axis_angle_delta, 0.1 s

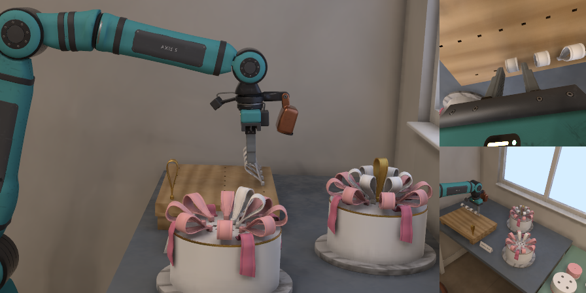R 692 -219 138, 5 -2 -100, 33 94 0, 33. Base. Camera 38 -1865 521, 32 93 -20, 95 -32 3

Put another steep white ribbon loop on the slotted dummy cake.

position: 0.0 0.1 -2.6
base: 0.0 0.0 0.0
